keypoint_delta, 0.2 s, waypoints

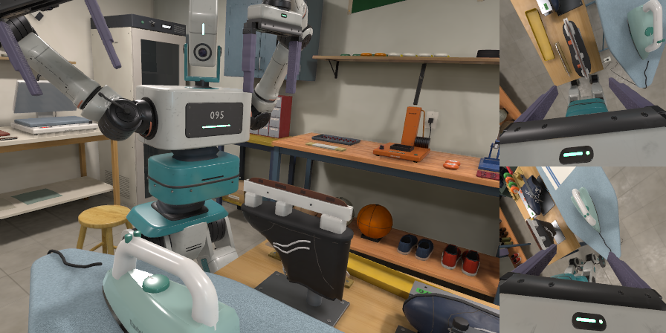R -298 13 598, 39 92 -2, -90 38 -24, 128. L 50 22 796, 0 100 0, -74 0 -67, 128. Base. Camera 517, 1 26 97, 100 -5 0

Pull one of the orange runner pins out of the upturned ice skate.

R473534511533442494561504526 L500500500500500500500500500 B500500500
